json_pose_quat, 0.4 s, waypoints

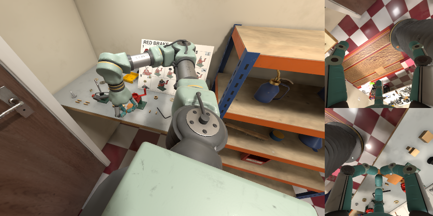R 360 -381 66, 0 0 -100, 10 -100 0, 9, tips 0 -11 132, 10 6 133, -12 7 132. L 326 355 243, 0 0 -100, 0 -100 0, 142, tips 0 82 147, 71 -41 147, -71 -41 147. Base. Head -68 46. Camera 53 -90 502, 26 -64 -73, -93 -37 0
{"right": {"position": [0.360, -0.381, 0.066], "rotation": [0.000, 0.999, 0.048, 0.002], "gripper": 0.009, "thumb": [0.000, -0.011, 0.132], "index": [0.010, 0.006, 0.133], "middle": [-0.012, 0.007, 0.132]}, "left": {"position": [0.326, 0.355, 0.243], "rotation": [0.002, -1.000, 0.000, -0.001], "gripper": 0.142, "thumb": [0.000, 0.082, 0.147], "index": [0.071, -0.041, 0.147], "middle": [-0.071, -0.041, 0.147]}, "base": [0.000, 0.000, 0.000], "head": [-1.192, 0.800]}

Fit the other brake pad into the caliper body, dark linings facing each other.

{"right": {"position": [0.370, -0.389, 0.064], "rotation": [0.020, 0.999, -0.026, 0.002], "gripper": 0.000, "index": [0.005, 0.006, 0.130], "middle": [-0.006, 0.006, 0.128]}, "head": [-1.190, 0.800]}
